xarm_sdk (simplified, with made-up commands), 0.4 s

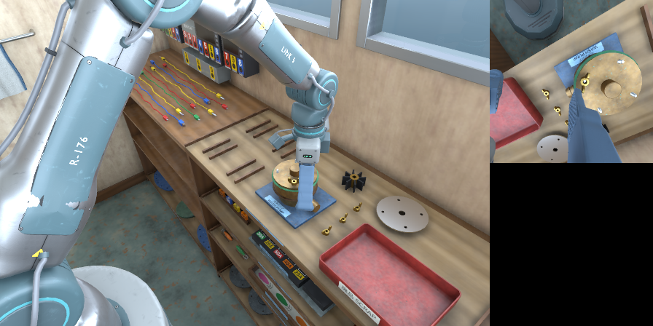R 584 51 131, -1 1 -100, 72 69 0, 90. Base. Camera 162 -356 676, 41 65 -64, 80 -59 -8
arm.set_servo_cartesian([584.3, 51.3, 131.0, 179.9, -0.7, 133.9])
arm.set_gripper_position(850)
base.move(0.0, 0.0, 0.0)

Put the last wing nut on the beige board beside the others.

arm.set_servo_cartesian([595.2, 68.1, 131.6, 180.0, -0.5, 134.0])
arm.set_gripper_position(472)
base.move(0.1, -0.1, 0.0)
